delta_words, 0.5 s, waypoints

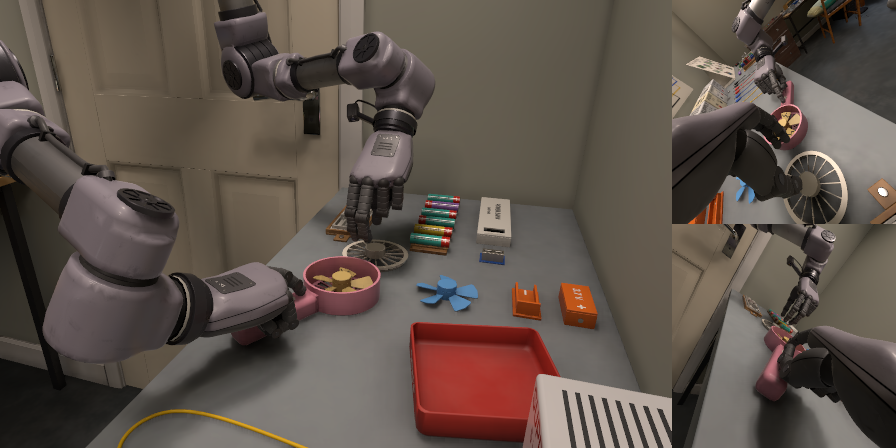R -78 336 474, 28 89 35, 63 -45 64, 0, tips 33 80 91, 26 110 120, 5 41 64, -11 38 58, -27 36 54. L 48 275 658, 0 100 0, 41 0 91, 50, tips 15 -13 124, 23 -78 126, 5 -78 125, -12 -41 62, -27 -38 57. Base. Camera 343, 0 38 92, 100 0 0

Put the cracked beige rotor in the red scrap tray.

R left 2 down 8 tipaway 0t500490511i500498501m500500500r500500500l500500500 L left 40 up 5 near 86 cw 2 close 1t500499500i500500500m500500500r500501504l500500502 B500500500
